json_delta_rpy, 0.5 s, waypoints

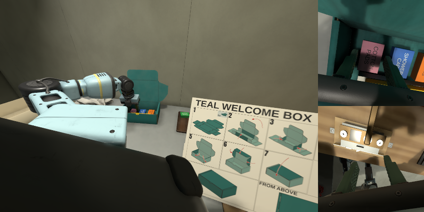R 339 -213 1049, 0 1 -100, 0 -100 -1, 50. L 133 724 831, 9 24 -97, 94 -34 0, 51. Base. Head 77 30. Camera 170 89 1213, 19 85 -50, 98 -22 0

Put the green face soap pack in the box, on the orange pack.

{"right": {"position": {"x": -0.1, "y": 0.0, "z": 0.0}}, "left": {"position": {"x": 25.1, "y": -29.2, "z": 73.3}, "rotation": {"roll": 0.2, "pitch": 0.4, "yaw": -3.5}, "grip": 0.51}, "head": {"pan": -0.1, "tilt": 0.0}}
